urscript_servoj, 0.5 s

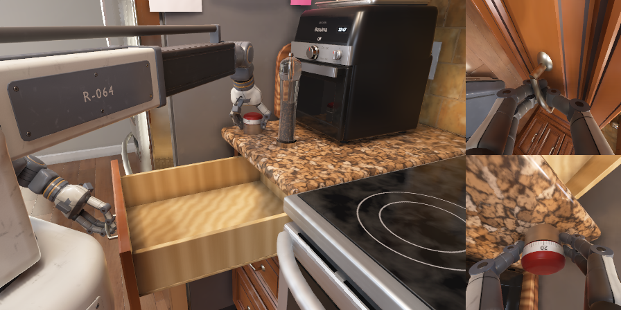R joints 1 90 268 0 -64 -91, 846 -177 233, 44 0 -90, 0 100 0, 53, tips 0 -37 145, 12 32 146, -12 35 147. L joints 12 54 7 61 -67 61, 438 51 56, 21 -78 -60, 16 -58 80, 0, tips 0 1 143, 12 -2 144, -12 -3 145. Torso joints 658. Camera -44 -498 527, 84 37 -39, 39 -92 -1
servoj([0.0110, 1.5669, 0.268, 0.0058, -1.1138, -1.5856]) # right
rq_move(147) # right
set_thumb([0.000, -0.037, 0.145]) # right
set_index([0.012, 0.032, 0.146]) # right
set_middle([-0.012, 0.035, 0.147]) # right
servoj([0.2045, 0.9342, 0.007, 1.0561, -1.1691, 1.0629]) # left
rq_move(255) # left
set_thumb([0.000, 0.001, 0.143]) # left
set_index([0.012, -0.002, 0.144]) # left
set_middle([-0.012, -0.003, 0.145]) # left
set_torso([0.658])

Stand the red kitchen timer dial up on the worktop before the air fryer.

servoj([0.0103, 1.5631, 0.268, 0.0050, -1.1110, -1.5849]) # right
rq_move(129) # right
set_thumb([0.000, -0.042, 0.145]) # right
set_index([0.012, 0.037, 0.147]) # right
set_middle([-0.012, 0.040, 0.147]) # right
servoj([0.2013, 0.9331, 0.010, 1.0599, -1.1710, 1.0603]) # left
set_thumb([0.000, -0.021, 0.129]) # left
set_index([0.012, 0.010, 0.139]) # left
set_middle([-0.012, 0.013, 0.136]) # left
